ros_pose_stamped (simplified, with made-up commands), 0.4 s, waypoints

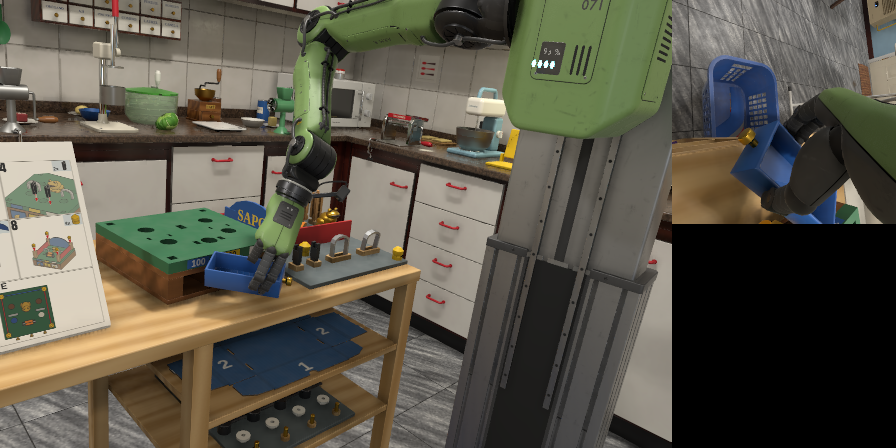R 254 -388 870, 4 -45 -89, 76 60 -26, 52, tips 15 14 125, 24 81 125, 6 81 125, -10 43 56. Base. Camera 843 248 1225, -74 -61 -28, -66 75 12
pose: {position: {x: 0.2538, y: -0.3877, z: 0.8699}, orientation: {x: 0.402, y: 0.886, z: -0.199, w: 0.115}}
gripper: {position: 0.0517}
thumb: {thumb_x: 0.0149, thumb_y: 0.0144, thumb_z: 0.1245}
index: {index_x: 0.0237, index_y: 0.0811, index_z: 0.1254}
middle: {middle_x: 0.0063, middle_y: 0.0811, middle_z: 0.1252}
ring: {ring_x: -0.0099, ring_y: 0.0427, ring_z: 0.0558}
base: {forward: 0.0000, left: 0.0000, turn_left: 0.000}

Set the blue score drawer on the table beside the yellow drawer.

pose: {position: {x: 0.2511, y: -0.3847, z: 0.8839}, orientation: {x: 0.410, y: 0.875, z: -0.227, w: 0.120}}
gripper: {position: 0.0371}
thumb: {thumb_x: 0.0179, thumb_y: 0.0520, thumb_z: 0.1135}
index: {index_x: 0.0219, index_y: 0.0604, index_z: 0.1216}
middle: {middle_x: 0.0055, middle_y: 0.0614, middle_z: 0.1194}
ring: {ring_x: -0.0098, ring_y: 0.0419, ring_z: 0.0563}
base: {forward: 0.0003, left: 0.0000, turn_left: 0.000}
